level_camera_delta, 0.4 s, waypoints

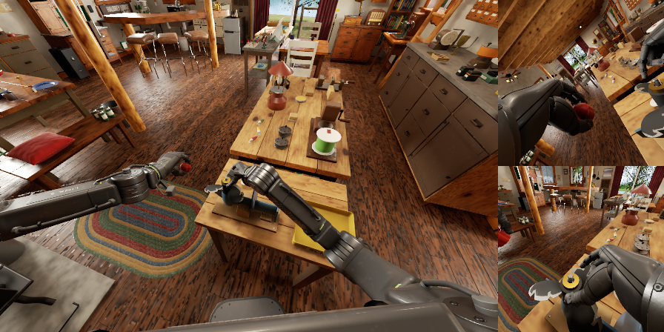R -73 496 386, -62 79 5, 7 0 100, 35, tips 13 7 104, 13 72 105, 5 37 62, -8 33 55, -18 33 50. L -229 443 393, 15 88 44, -21 47 -86, 25, tips 13 -20 104, 20 -58 105, 5 -57 105, -8 -35 47, -18 -35 43. Base. Camera 715, 0 74 67, 100 0 0

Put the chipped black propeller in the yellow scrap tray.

R489523499500498500499t500500500i500500500m501500500r500500500l500500499 L451499501520516497485t501484495i499508497m500508497r500500500l500500500 B500500500
